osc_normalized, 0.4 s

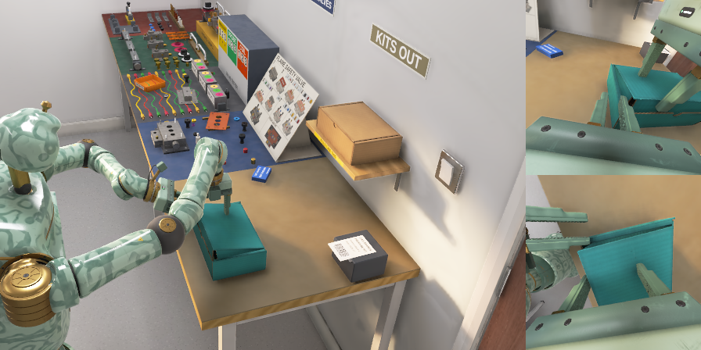R 591 57 951, 0 0 -100, 100 -5 0, 80. L 564 139 935, 89 -26 -37, -27 -96 1, 20. Base. Camera 217 -1104 1907, 35 75 -56, 92 -39 4

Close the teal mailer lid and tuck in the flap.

[-0.025, -0.004, -0.091, 0.002, 0.065, -0.004, -0.44, 0.000, 0.000, 0.000, 0.000, 0.000, 0.000, 0.64, 0.000, 0.000, 0.000]
